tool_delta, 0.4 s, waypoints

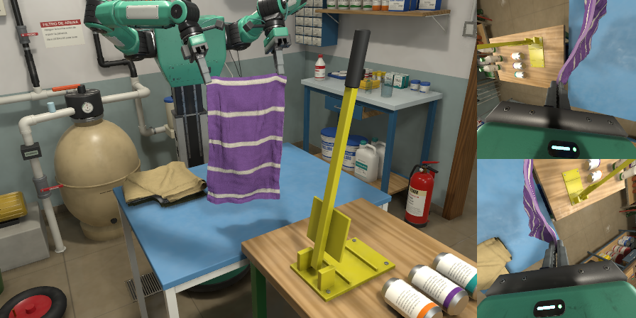R -107 246 1147, 28 89 -35, 24 -42 -88, 4. L 119 245 1208, 9 90 -42, -23 43 87, 3. Base. Camera 1586, -2 41 91, 100 5 0

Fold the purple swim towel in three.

R500500499499500500502 L500500501500500500497 B500500499
